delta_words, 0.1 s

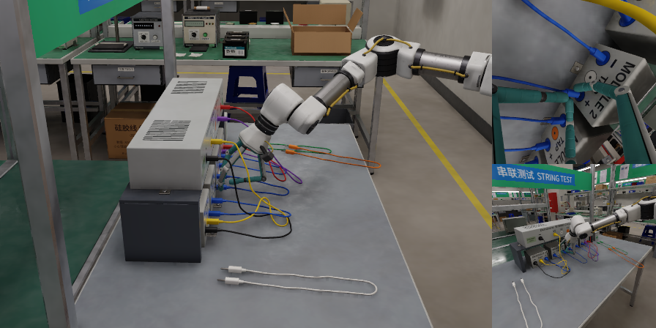R -70 640 1330, -56 83 3, -82 -56 4, 18, tips 0 -16 168, 15 -3 194, -14 -2 194. Base. Camera 1460, 0 40 92, 100 0 0

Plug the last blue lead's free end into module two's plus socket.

R right 0 open 13t500500500i512509500m489508501
